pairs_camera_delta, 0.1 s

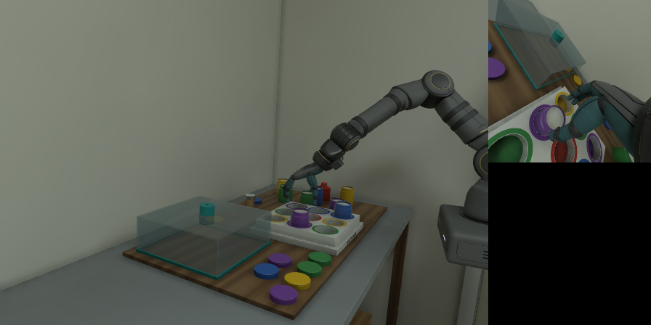R 163 108 1062, -4 98 18, -96 -9 28, 63, tips 13 1 105, 17 77 106, 3 76 106. Base. Camera 420, 4 -98 -18

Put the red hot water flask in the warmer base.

position x=+0 y=+0 z=-1 grip=+1 thumb thumb_x=+0 thumb_y=+0 thumb_z=+0 index index_x=+0 index_y=-1 index_z=+0 middle middle_x=+0 middle_y=+0 middle_z=+0 | base forward=+1 left=-1 turn_left=-0.2
